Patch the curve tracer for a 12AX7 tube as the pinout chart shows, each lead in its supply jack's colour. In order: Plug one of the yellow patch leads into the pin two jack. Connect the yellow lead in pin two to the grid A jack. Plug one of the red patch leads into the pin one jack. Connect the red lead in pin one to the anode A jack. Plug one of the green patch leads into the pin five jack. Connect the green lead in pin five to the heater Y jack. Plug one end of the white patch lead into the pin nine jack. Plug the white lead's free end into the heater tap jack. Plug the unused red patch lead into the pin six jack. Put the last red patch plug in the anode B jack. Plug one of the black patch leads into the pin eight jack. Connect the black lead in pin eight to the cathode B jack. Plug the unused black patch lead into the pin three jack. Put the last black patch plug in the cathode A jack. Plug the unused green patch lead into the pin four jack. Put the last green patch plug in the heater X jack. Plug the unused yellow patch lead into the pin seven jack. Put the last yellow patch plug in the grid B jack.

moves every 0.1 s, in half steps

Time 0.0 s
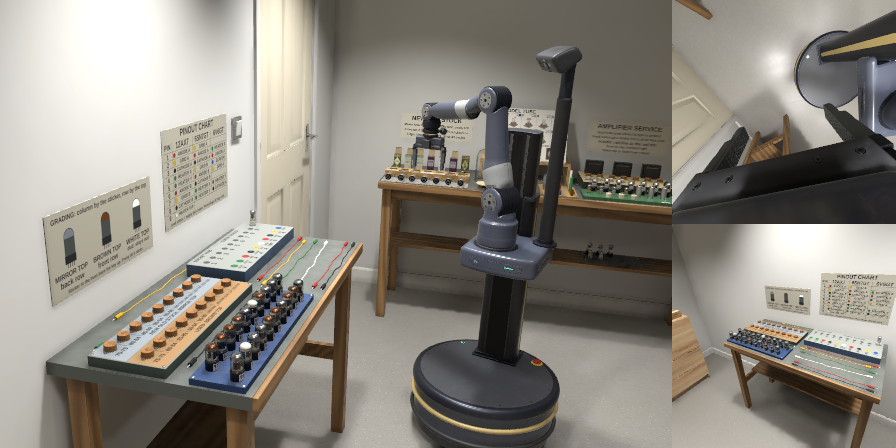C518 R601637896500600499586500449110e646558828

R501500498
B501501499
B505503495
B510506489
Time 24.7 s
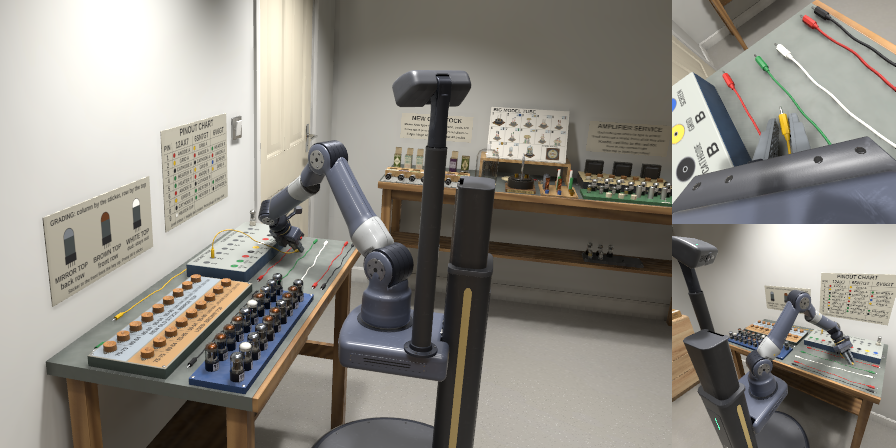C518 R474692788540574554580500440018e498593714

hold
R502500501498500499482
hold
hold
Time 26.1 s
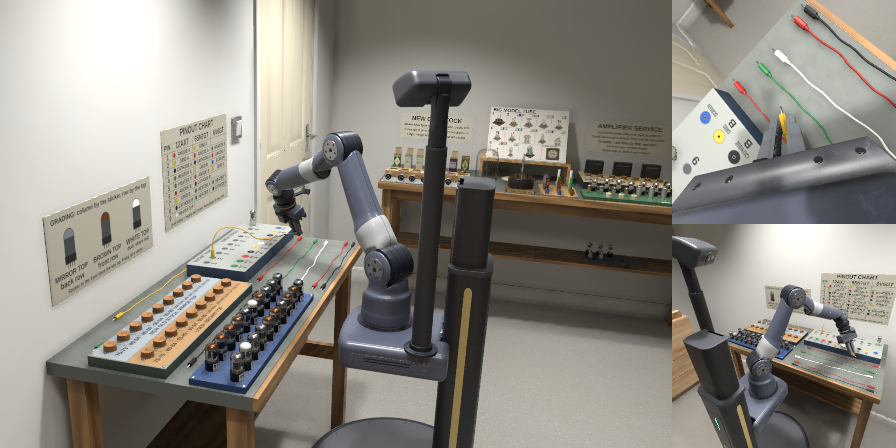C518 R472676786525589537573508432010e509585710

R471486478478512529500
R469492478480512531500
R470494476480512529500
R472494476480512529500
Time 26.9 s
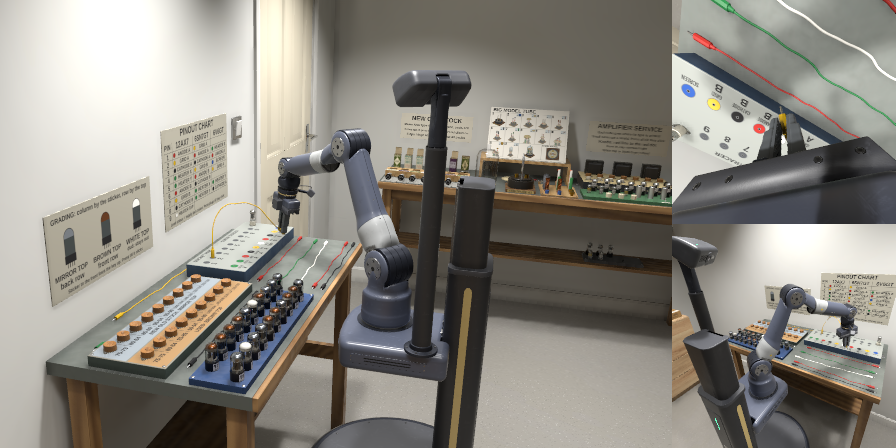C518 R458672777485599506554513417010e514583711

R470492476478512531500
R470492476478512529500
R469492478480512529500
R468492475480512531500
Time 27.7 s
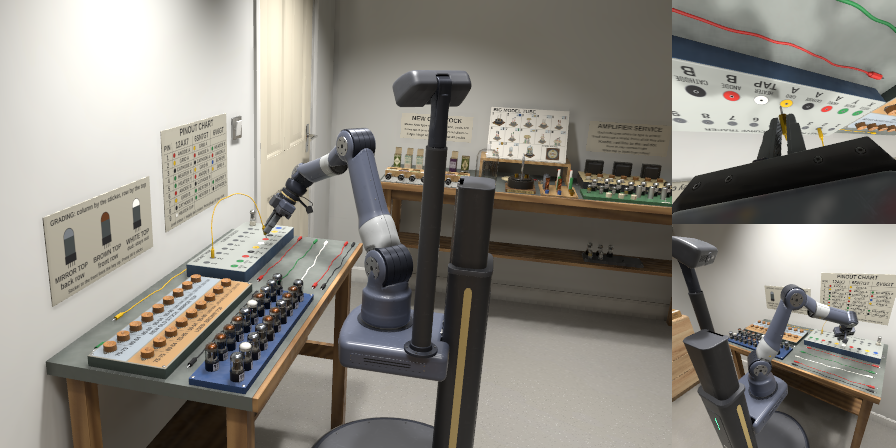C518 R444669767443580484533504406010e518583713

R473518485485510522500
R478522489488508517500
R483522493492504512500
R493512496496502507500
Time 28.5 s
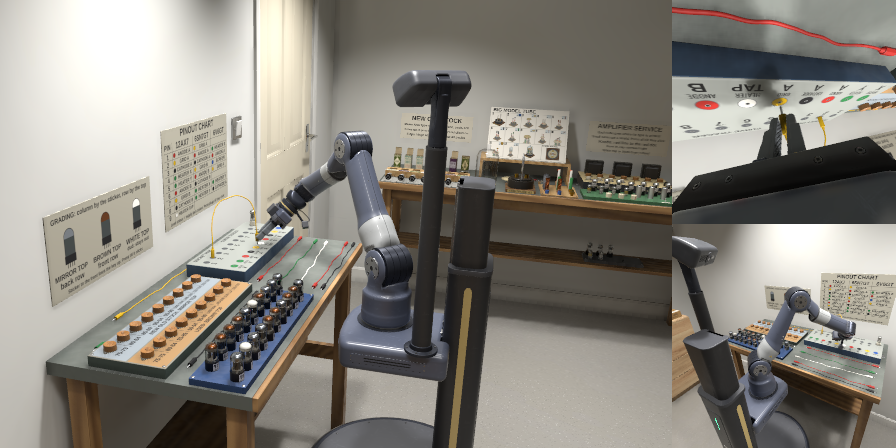C518 R438674764430569480527499404010e516586717

hold
hold
R499500497
R497504497499500502500
R497508497
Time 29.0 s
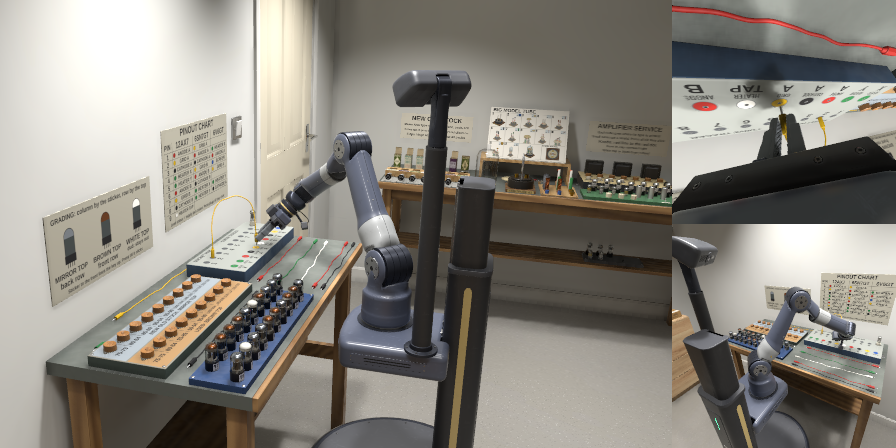C518 R438675764430569480527499404010e515586717

R498510499
R500510500
R501510498
R501510498
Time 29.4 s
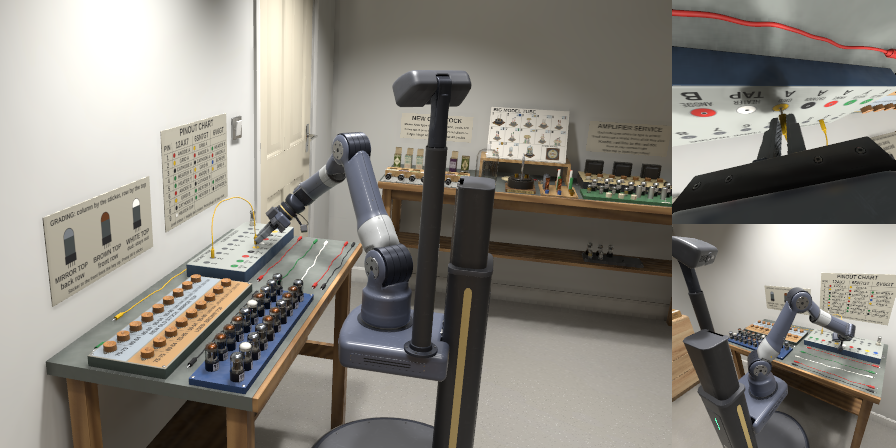C518 R437677764430568480527499404010e515587718

R503512499
R503514499
R503518499
R503516499
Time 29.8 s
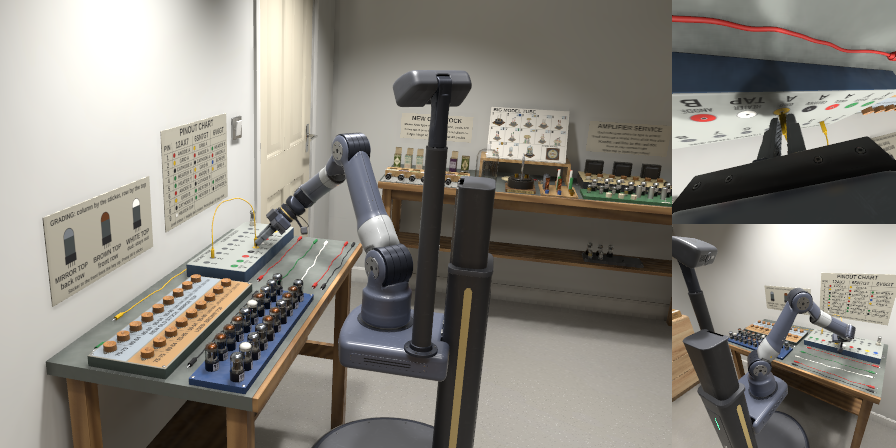C518 R437678764429567480527500404010e514587719

R501520498
R501524498
R501526498
R501524498
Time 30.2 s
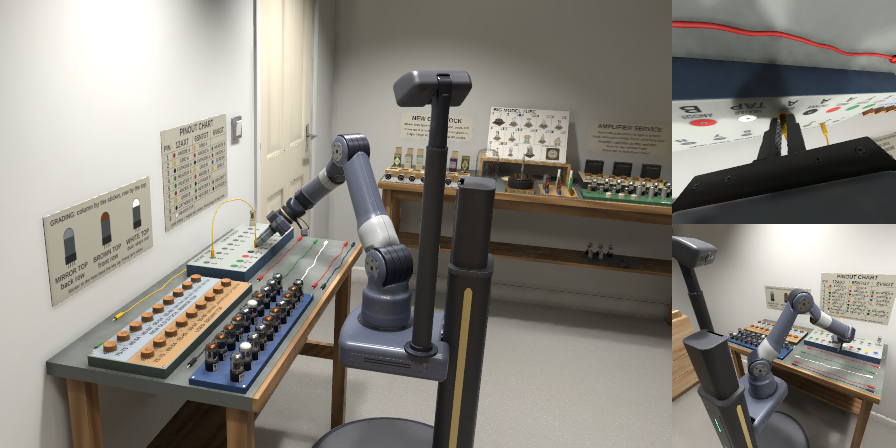C518 R437680764428567480527500404010e514588720

R501528498
R499500502500500500500
R500502500499500496500
hold
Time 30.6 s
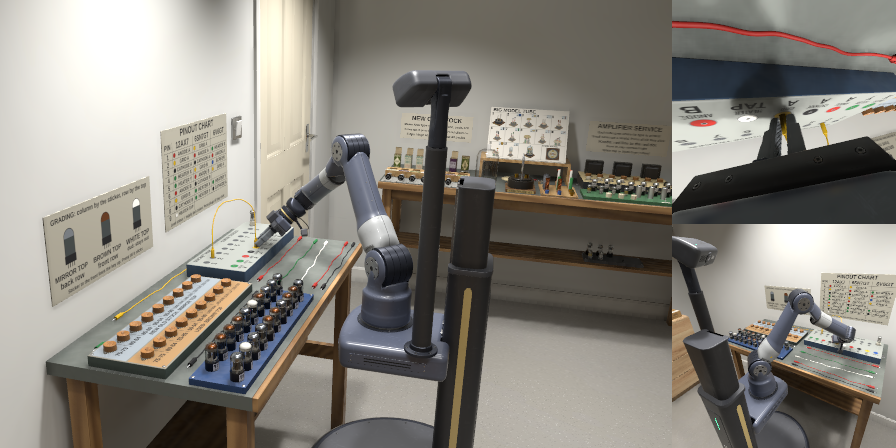C518 R437680764429567479527499404010e514588720

hold
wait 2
R501502498501500498500
R501502498501500496500
hold
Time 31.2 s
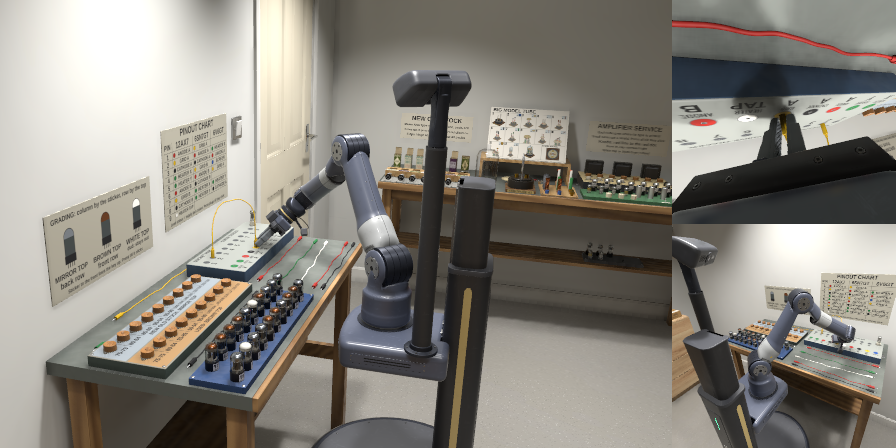C518 R437680764429568480527499404010e514588720

hold
R501502498501500498510
R501502498501500498509
hold
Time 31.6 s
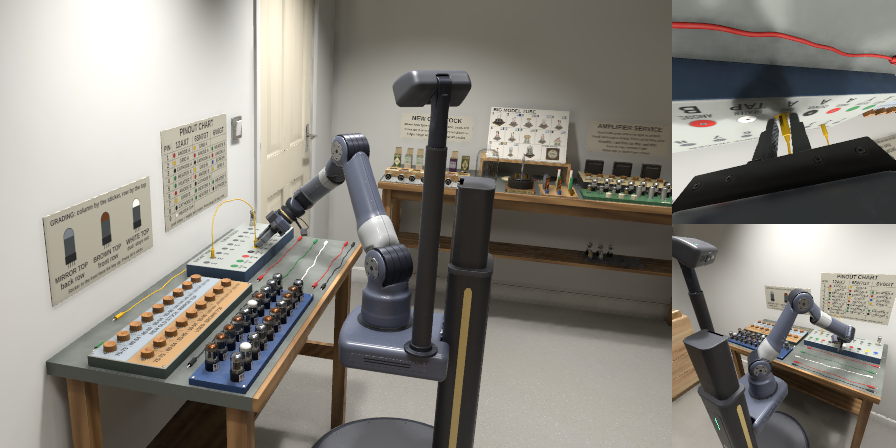C518 R437680764430568480527499404019e514588720

hold
R504496501
R516484503
R529472507498502499500
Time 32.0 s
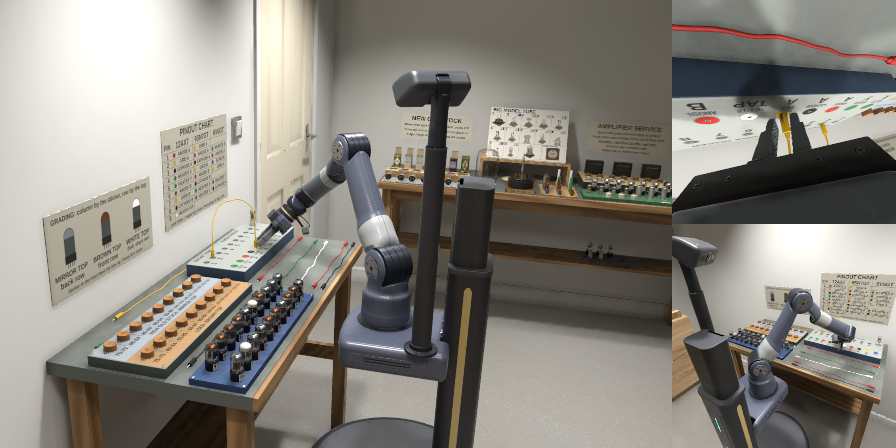C518 R439678764430568480527499404019e515587719

R531470508494508494500
R525474506487514488504
R522478505485520483500
R522480505481524479506
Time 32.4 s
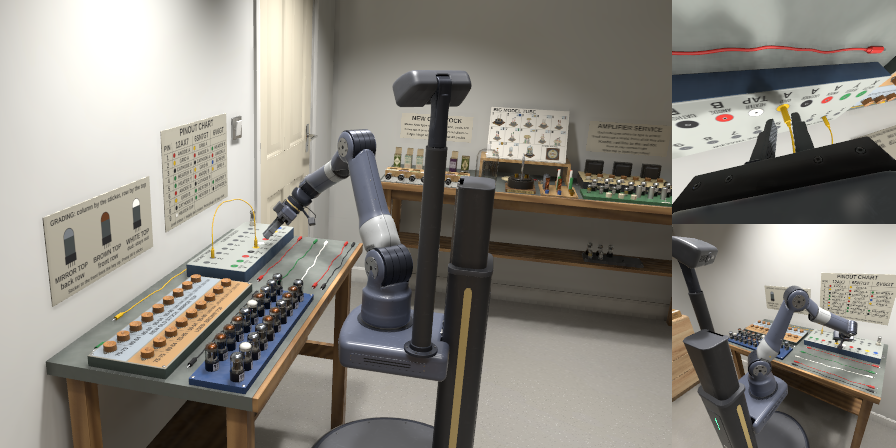C518 R445673766435574481514487402026e518584716

R518480502481524479500
R518482502481524479500
R516484501481524481500
R516484497481524481504
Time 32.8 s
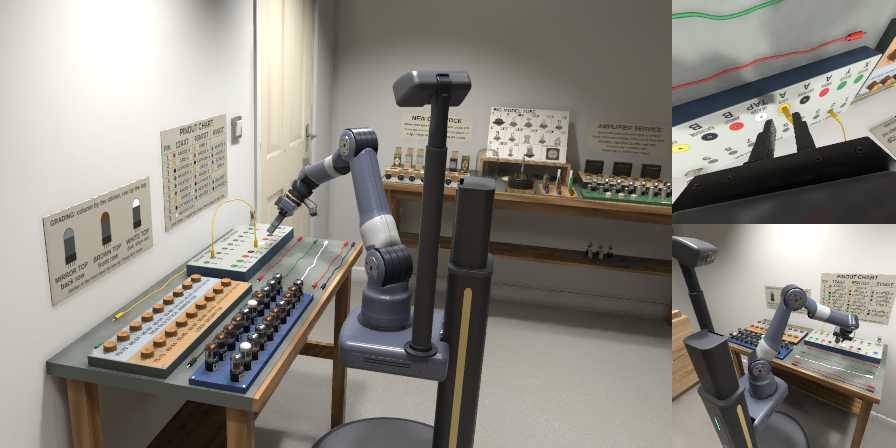C518 R449669766443580481493472404030e520582714

R514486490479524479500
R510488482479524479500
R506492475481524479500
R503494465481526479500
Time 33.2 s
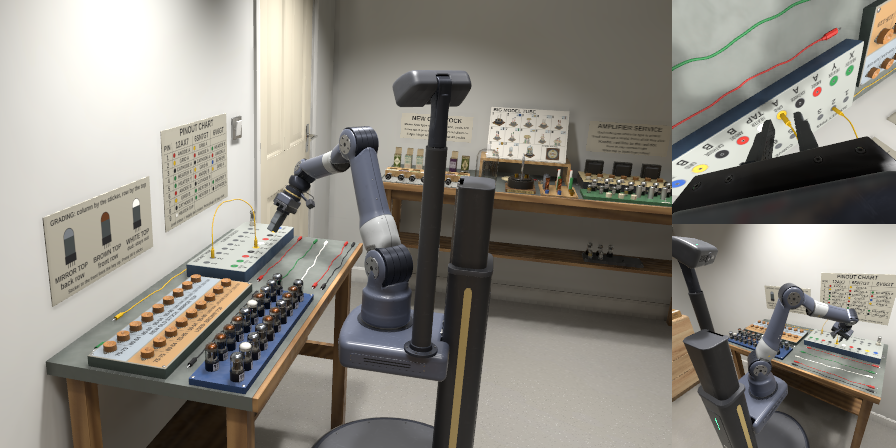C518 R451667762453585478471461413030e520581711

R500496460481526479500
R497496461481524481500
R497496461479524481500
R499496462479524479500
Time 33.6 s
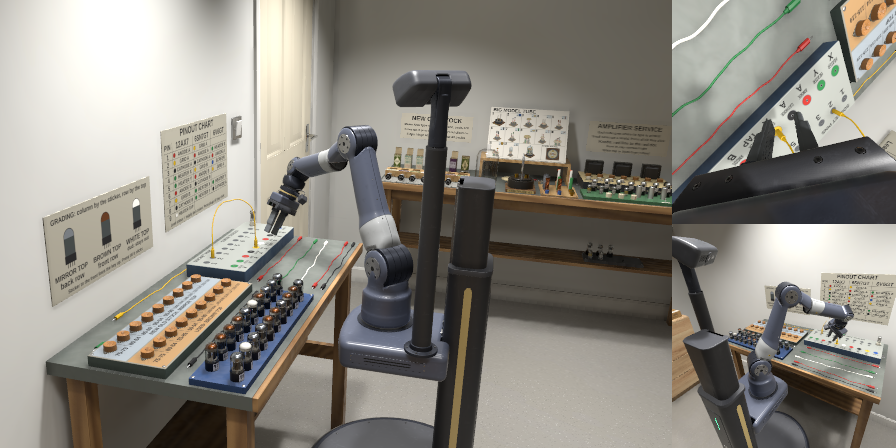C518 R450666753462588473449455427030e518580708

R499498462481524479500
R497496461481524481500
R499496462479524481500
R499498462479524479500
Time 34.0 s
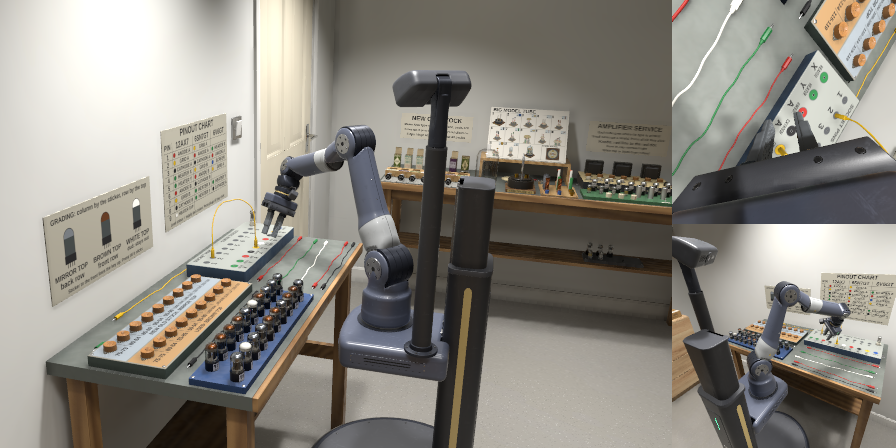C518 R450666745470589466429455445030e517580706

R497498461479524479500
R497496461481524479500
R497496461481524481500
R499498462479524481500
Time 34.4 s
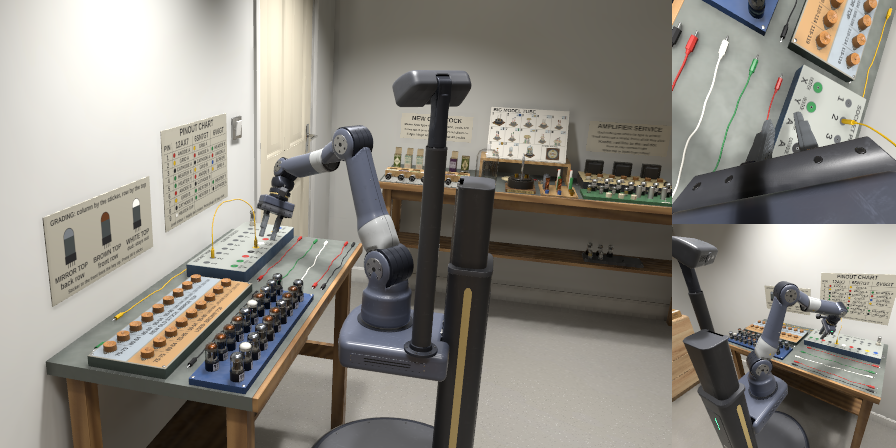C518 R449665737477587457415461466030e515580705

R499500462479524479500
R497500461481524479500
R499508464481524481500
R499518468479524481500
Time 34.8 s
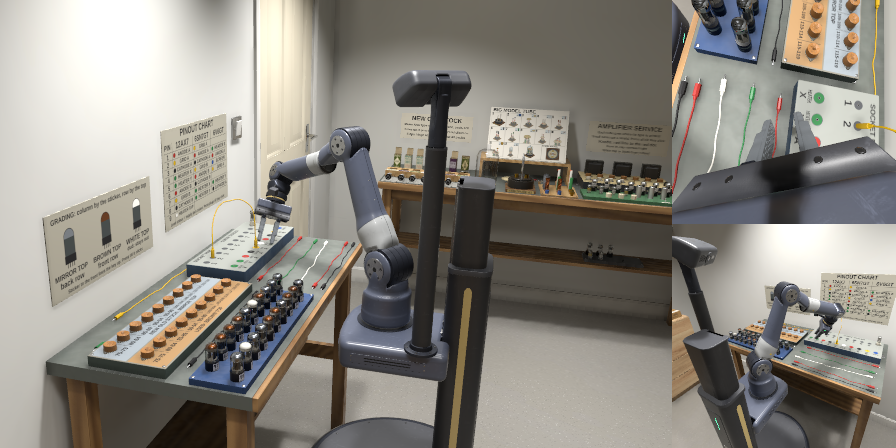C518 R449667729482584448405472488030e513581705

R498528472479524479500
R500536475481524479500
R499540477481524481500
R500544479481524481500
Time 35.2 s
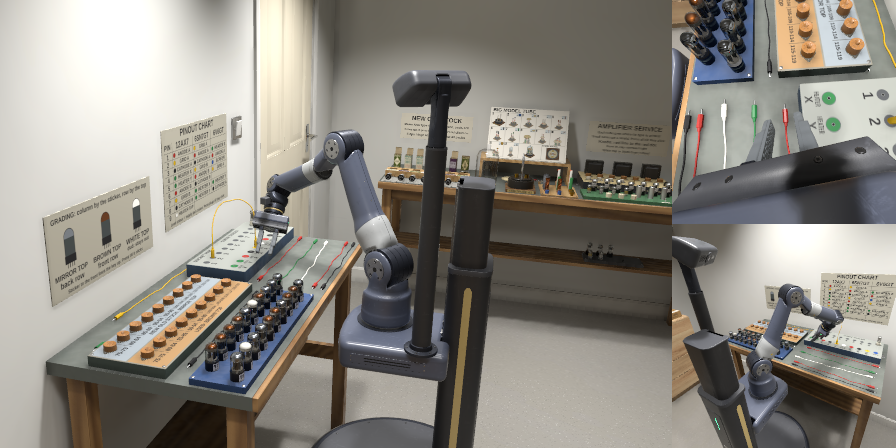C518 R448675723484578439401487509030e509584708

R500542481483522482500
R500534485486518485500
R499526489489514488500
R500520492492510491500
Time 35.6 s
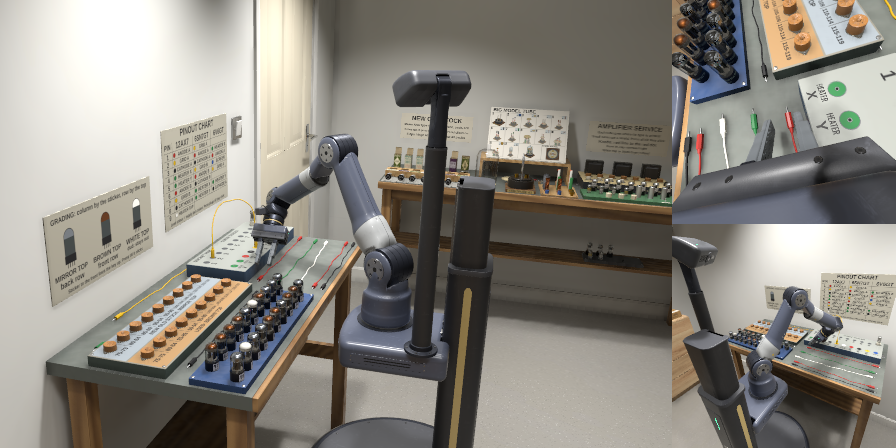C518 R448682720484573433403500523030e505588712

R502512494495506496500
hold
R501498498500500500500
hold
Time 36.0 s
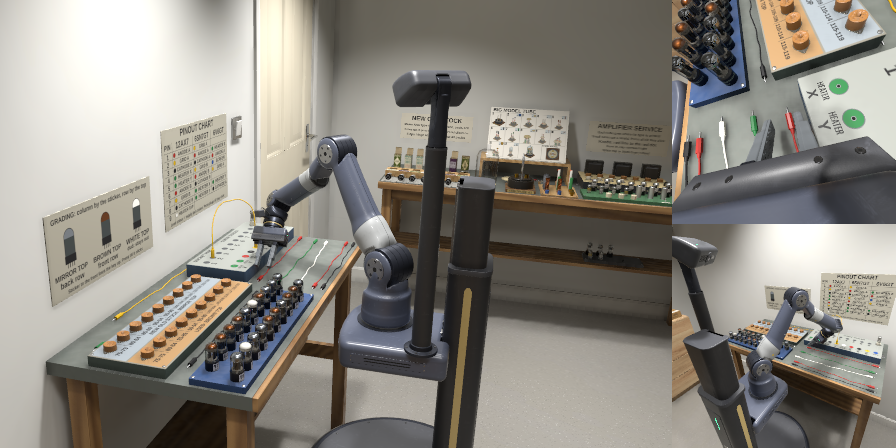C518 R448683720484572433403501524030e504588713

R501500498500500500492
R495514494499500502500
R492528487497500503489
R492530487
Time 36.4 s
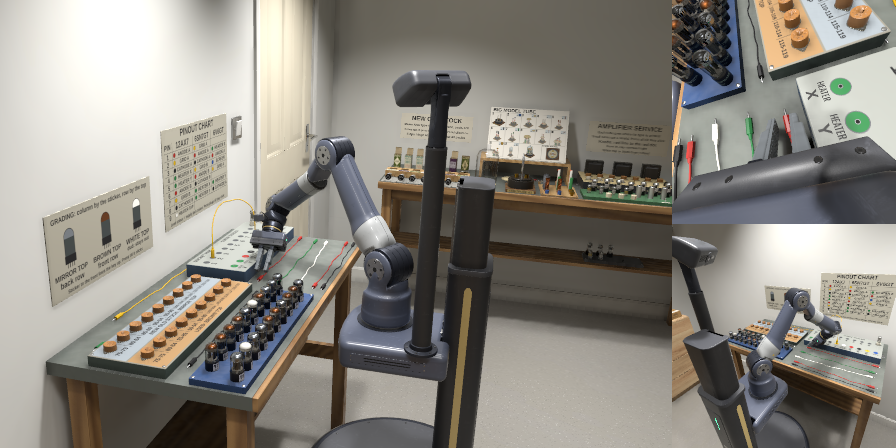C518 R447687718483571431403500524018e502590714

R494526492
R497522495
R501518498
hold
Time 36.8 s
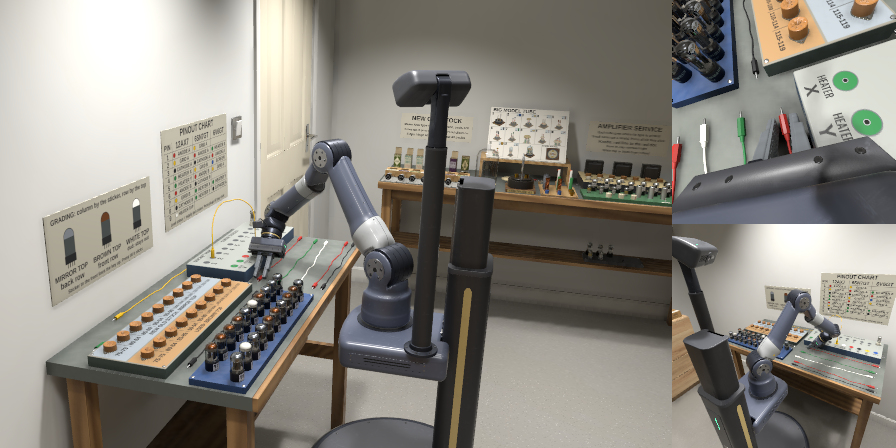C518 R446692717483571431403500524018e500592715

hold
R501500498500500500482
hold
hold
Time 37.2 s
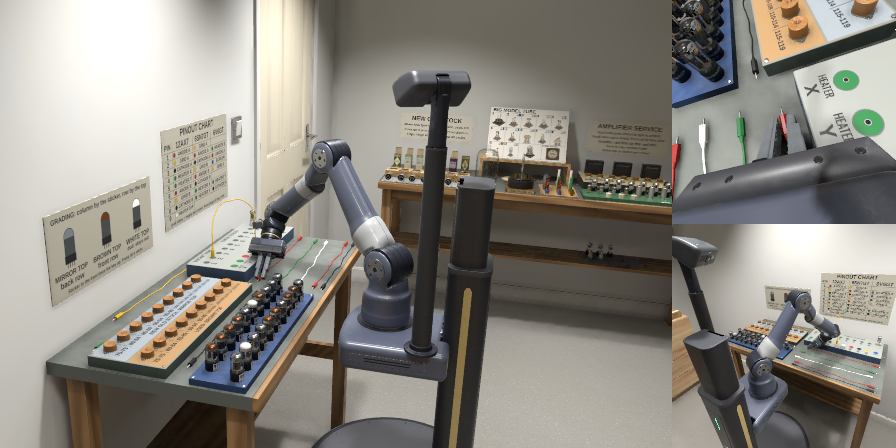C518 R446692717483571431403500524011e500592715

R502498501
hold
hold
hold
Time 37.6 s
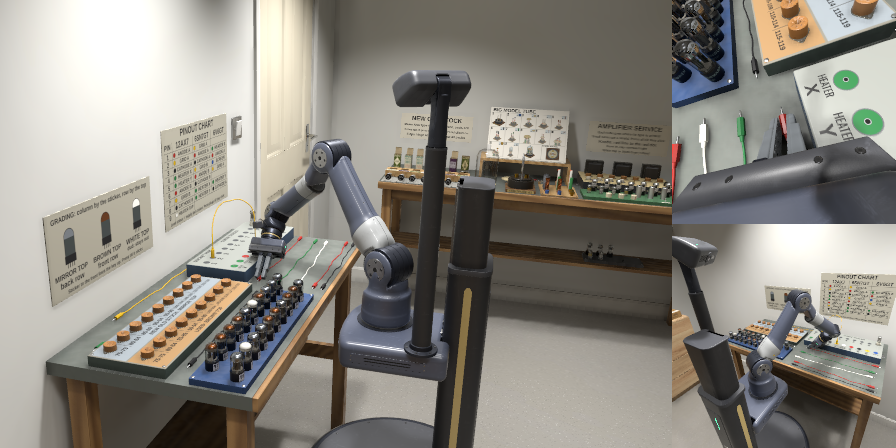C518 R446692717483571431403500524010e500592715

R500480500508498502500
R502458501516496501500
R503440497523494501500
R504432493527492500500
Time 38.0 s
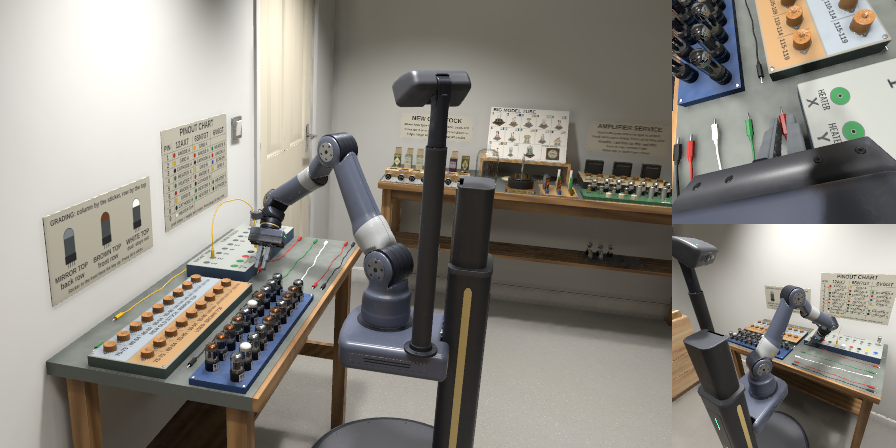C518 R446682717484579441402496521010e504586709

R507432477531492501500
R509438459533492502500
R513450439535490501500
R514460429537490501500
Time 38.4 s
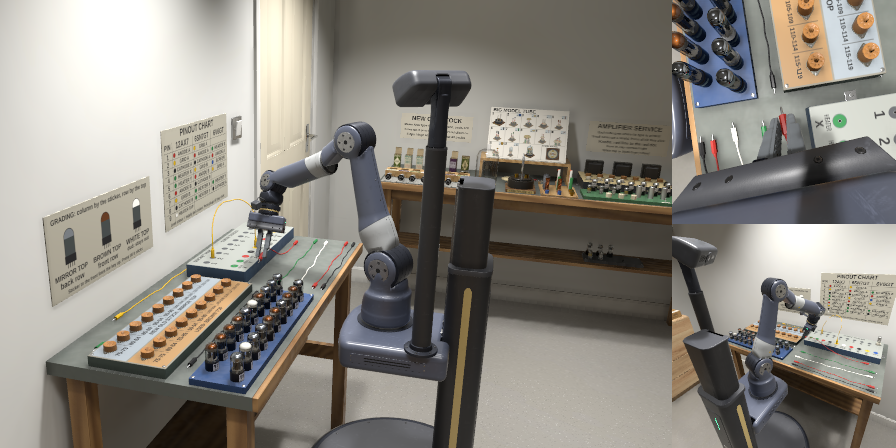C518 R448670706487592463401491512010e516576692

R513466426537490501500
R508468433535490501500
R494474454535492501500
R475484480535492501500
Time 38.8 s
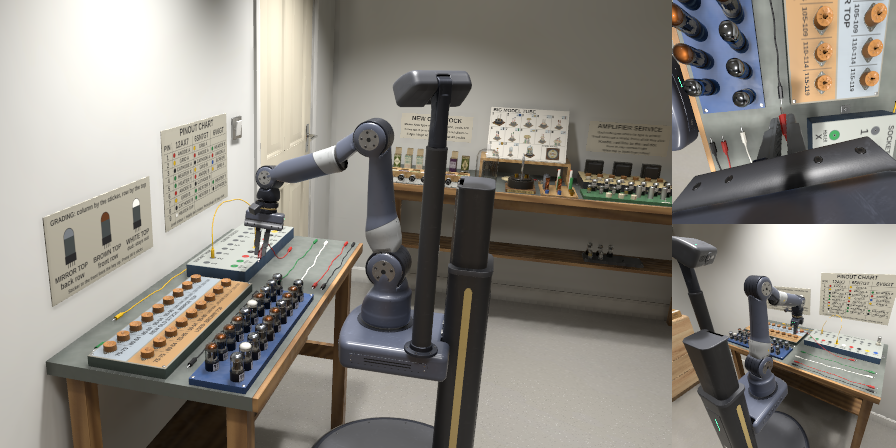C518 R448664694488599489401489503010e528571678

R451496510535490501500
R433502531535490503500
R428506542535490503500
R427506544537490501500
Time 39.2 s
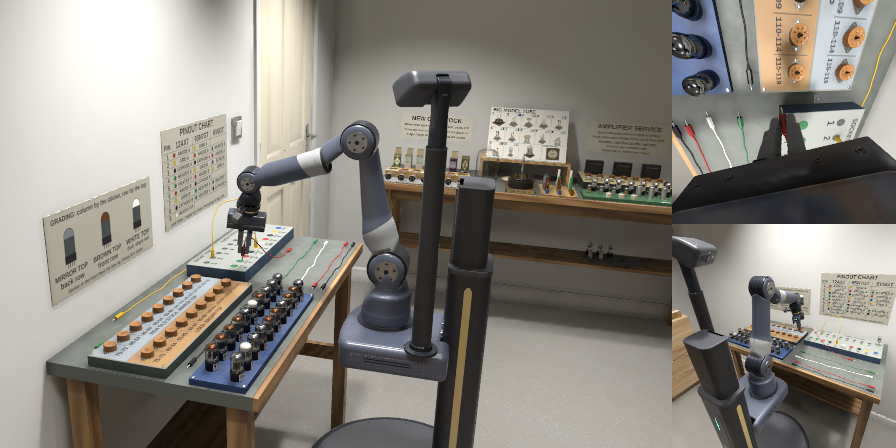C518 R434665701488598515401489492010e519573678

R427506546537492501500
R427508546537492501500
R429508547537490503500
R429506545537490503500
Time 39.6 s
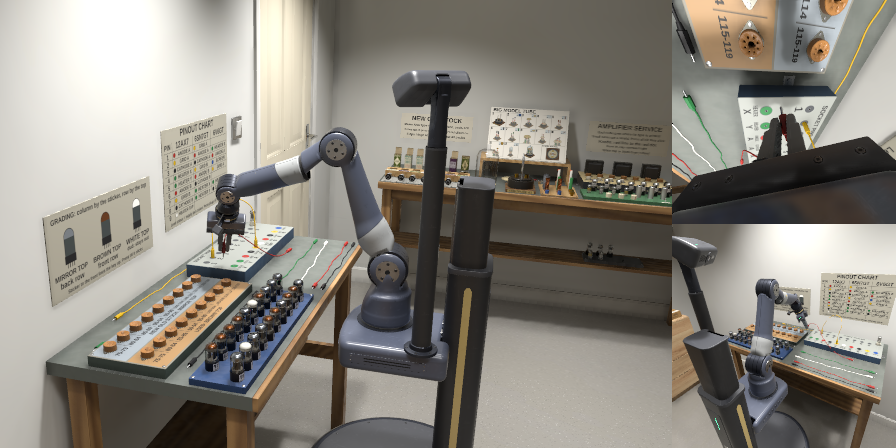C518 R418666711485590541402492483010e505578678

R429506547537490501500
R431508545537490501500
R448516540533492502500
R468522534527492502500
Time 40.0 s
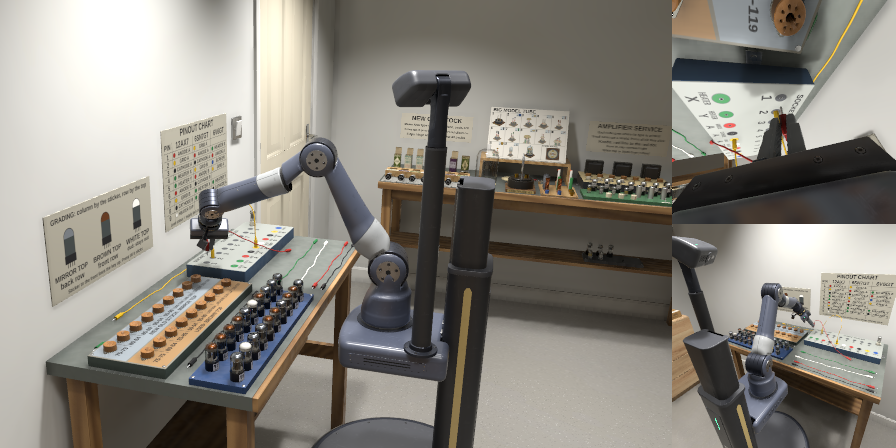C518 R404669720481577561403497475010e491586678

R486524525520494502500
R495522517516496501500
R500512508
hold
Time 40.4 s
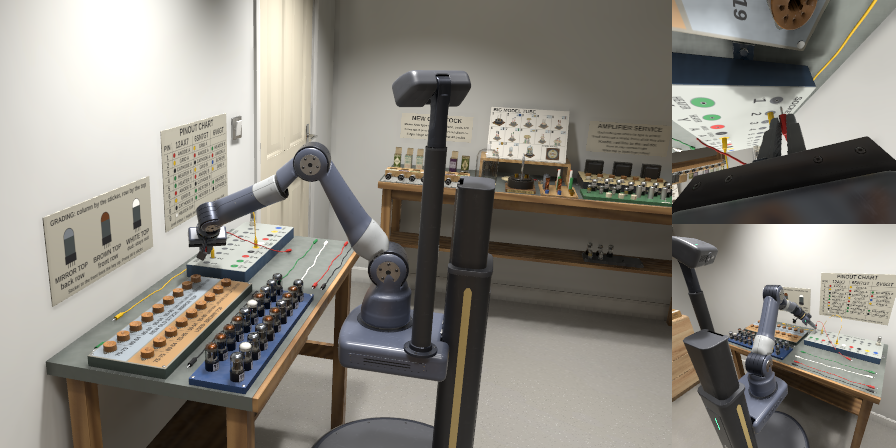C518 R403673723479570568404499472010e487589678

hold
hold
hold
hold
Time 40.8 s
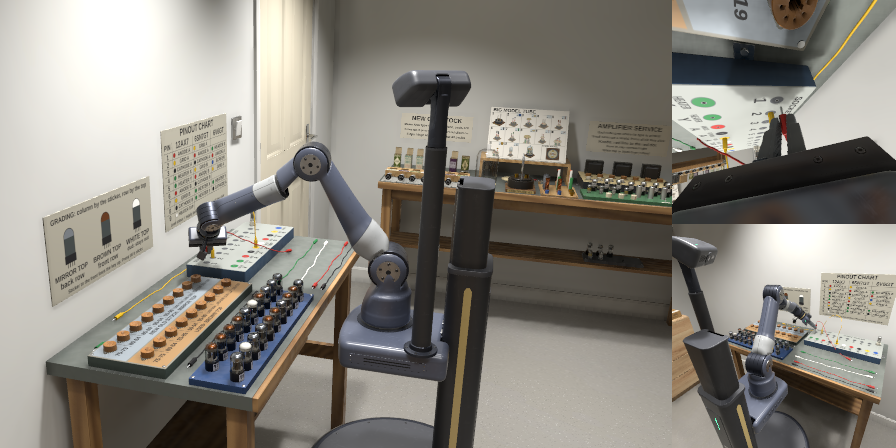C518 R403673723479570568404499472010e487589678

R503502503502500501500
R503506503503500499500
R505508506503500499500
R505508506504500499500
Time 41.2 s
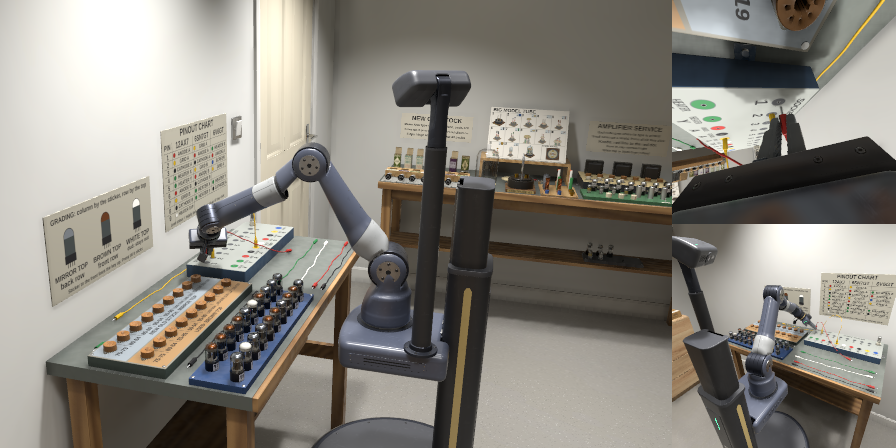C518 R403675724480569569404500472010e487589678

R505508506
R504510501
R502510501
R502510501
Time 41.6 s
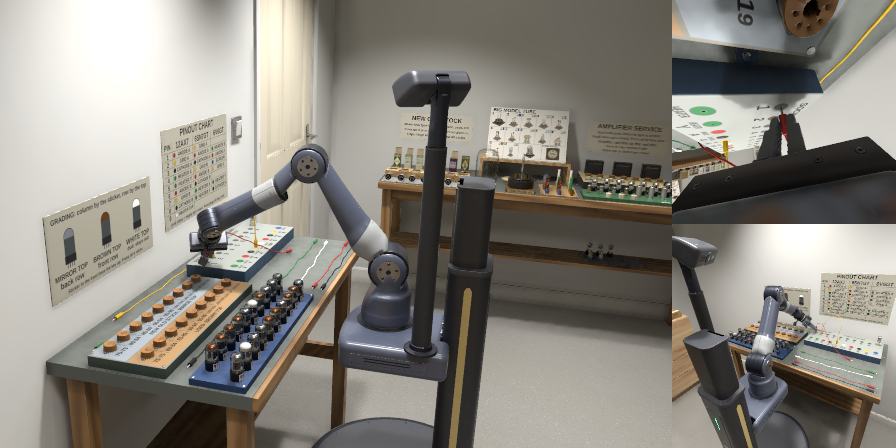C518 R403677725480568570404500472010e485590678

R502510501
R504512501
R504512501
R504512501
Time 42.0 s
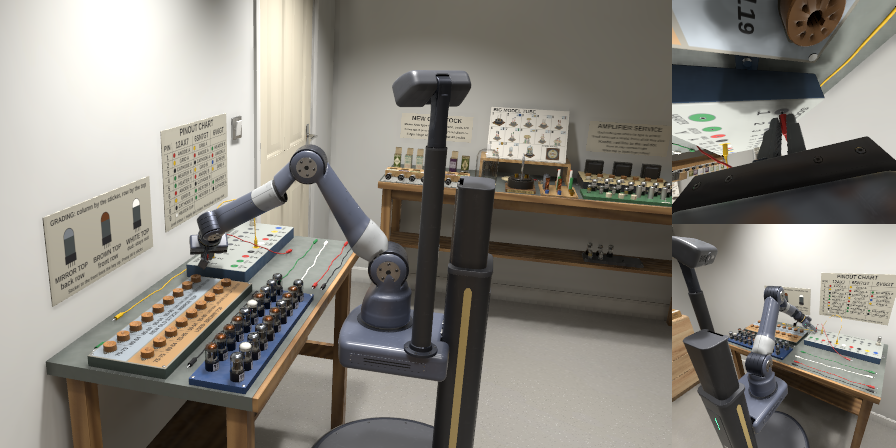C518 R403679724479568570404500472010e485591678

R504514501
R502518501
R504520501
R504518501
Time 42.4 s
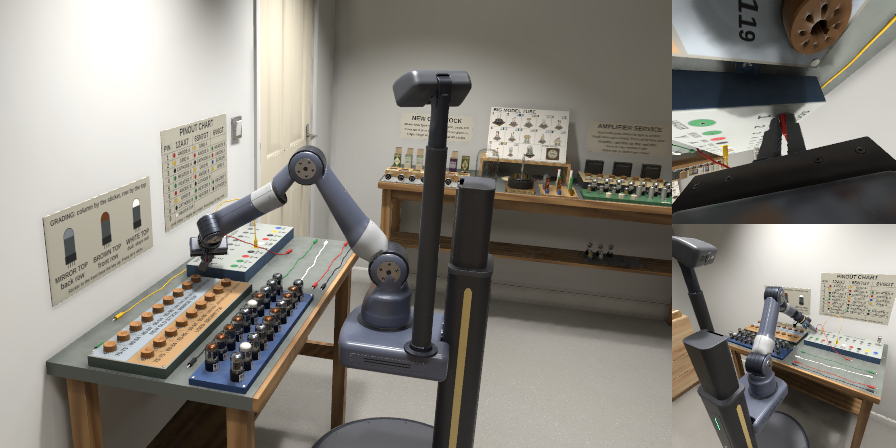C518 R403680724479567571404500472010e484592678

R503524503
R503528503
R503534503
R501502503497500497500
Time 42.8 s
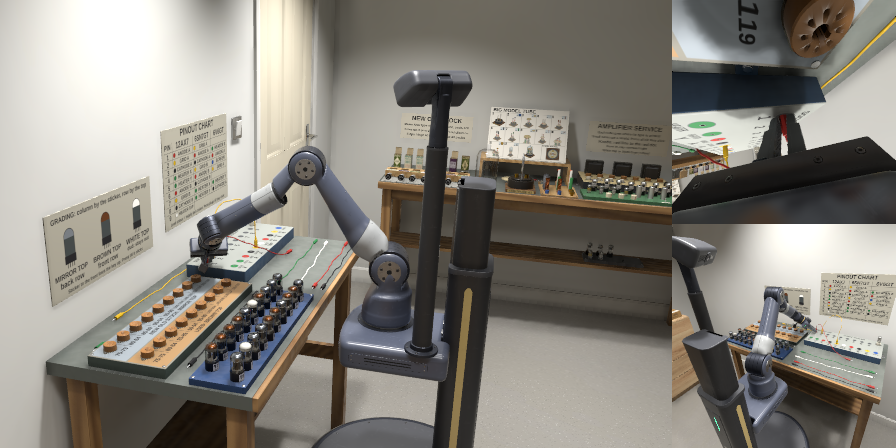C518 R403680724479566572404500472011e483592678

hold
R501498503
hold
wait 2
R503498503498500499500
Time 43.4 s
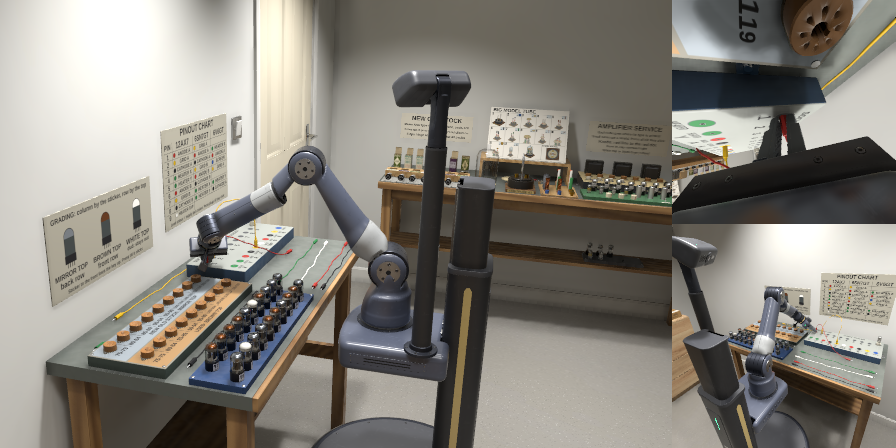C518 R403680724480568571404501472010e484592678

hold
hold
R504498501500500500510
R504498501500500500509
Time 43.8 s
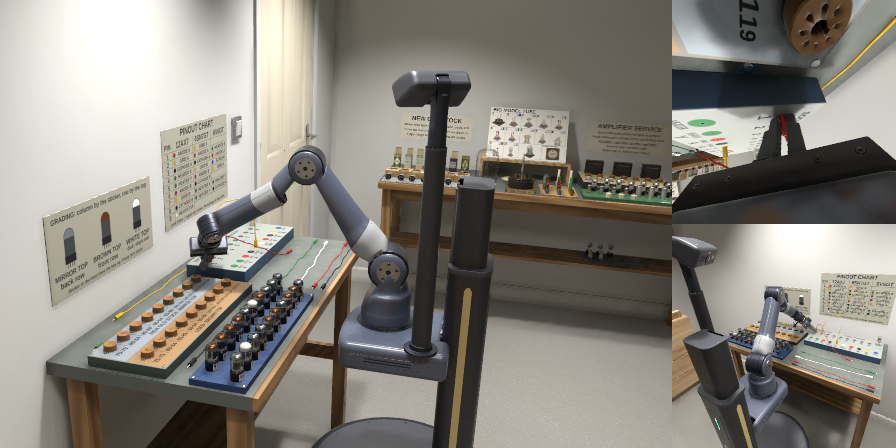C518 R403680725480568570404500472015e484591678

hold
hold
R501498498
R504486487
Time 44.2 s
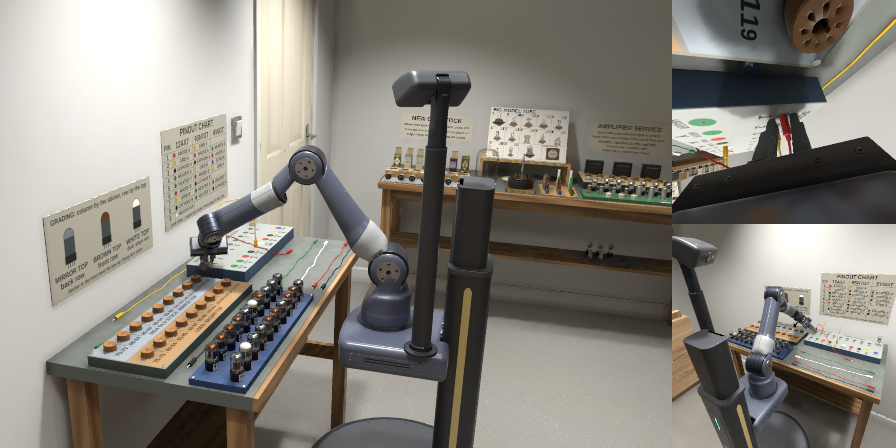C518 R403680724480568570404500472019e484591678

R512472476501500498500
R519462485499492491500
R526462504498484485504
R530460518498478479500
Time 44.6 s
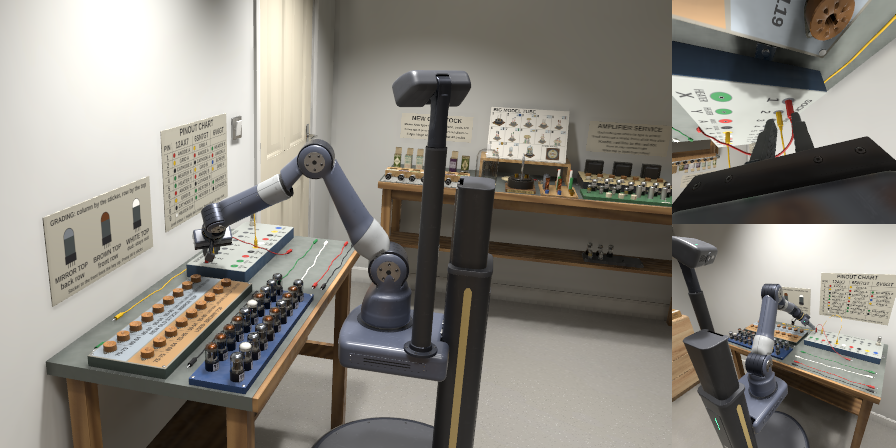C518 R408672722480570568407508464023e490587677

R532460525500476475500
R533462529500476475500
R532462531498474474504
R531460529498474474500
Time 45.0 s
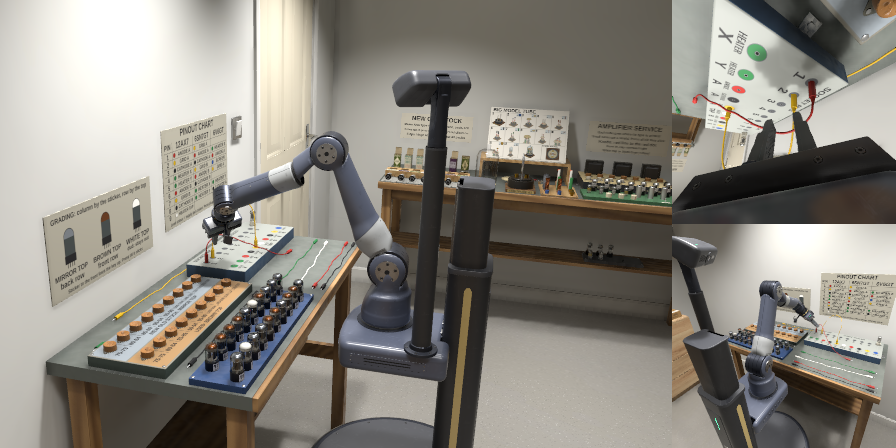C518 R414664729481575563419525446027e499581680

R533462529500474475500
R534466532500474475500
R537468535500474473500
R539472537500474473500
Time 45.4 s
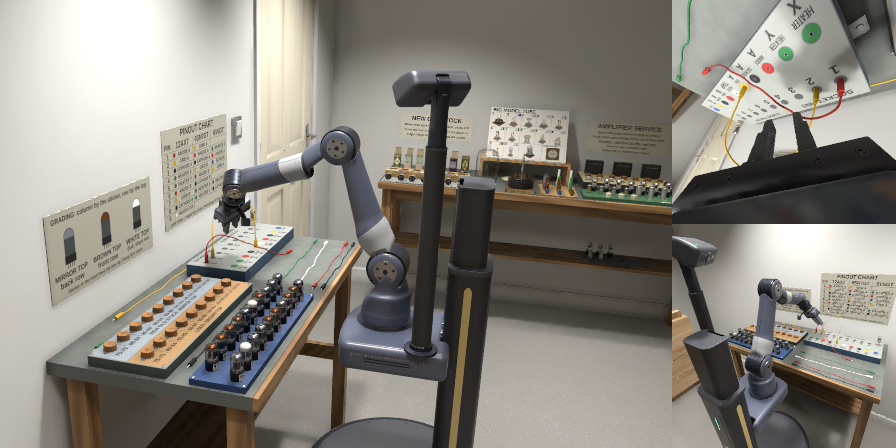C518 R422657735484579559438539432027e506578682

R542478540500474475503
R545482544498474474500
R547484544498474472500
R545486544500474473500
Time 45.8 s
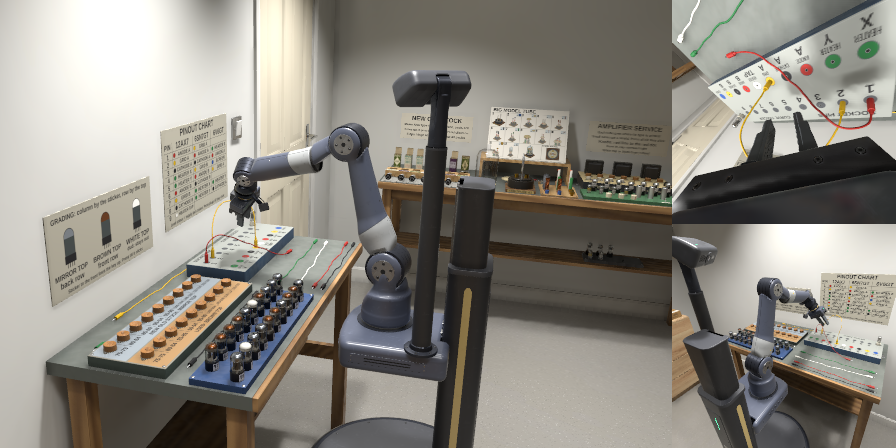C518 R431653745489583555462547421030e512576685

R547488544500474473500
R546486546500474475500
R544486545500474475500
R545486544500474473500
